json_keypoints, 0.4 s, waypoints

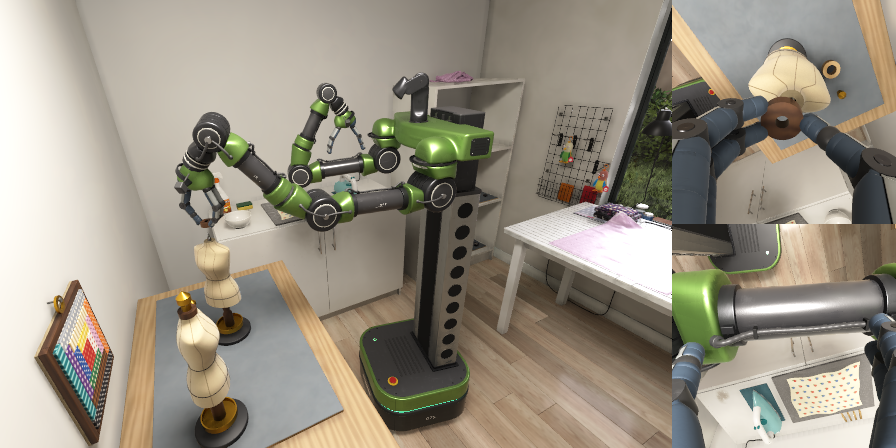R 252 -230 1283, 0 0 -100, 100 0 0, 126, tips 0 -75 146, 12 74 147, -12 74 147. L 762 293 1252, 0 0 -100, 93 -37 0, 24, tips 0 21 145, 12 -21 147, -12 -19 146. Base. Camera 575 1137 1599, -17 -89 -43, -98 21 -5
{"right": {"points": [252.3, -229.4, 1402.7, 179.0, -229.6, 1282.9, 325.1, -229.6, 1282.6], "thumb": [0.0, -74.8, 145.6], "index": [11.5, 73.6, 146.7], "middle": [-11.5, 73.6, 146.7]}, "left": {"points": [762.3, 293.2, 1372.4, 782.5, 285.3, 1252.3, 741.4, 301.7, 1252.5], "thumb": [0.0, 21.2, 145.2], "index": [11.5, -20.9, 146.9], "middle": [-11.5, -19.4, 146.3]}, "base": [0.0, 0.0, 0.000]}

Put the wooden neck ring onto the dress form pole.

{"right": {"points": [252.0, -229.2, 1402.8, 178.7, -229.2, 1283.0, 324.8, -229.2, 1282.7]}, "left": {"points": [769.1, 270.0, 1360.1, 783.0, 264.0, 1240.1, 755.8, 275.2, 1240.0], "thumb": [0.0, 10.9, 142.0], "index": [11.5, -11.4, 144.2], "middle": [-11.5, -12.2, 144.4]}, "base": [0.1, 0.2, 0.000]}
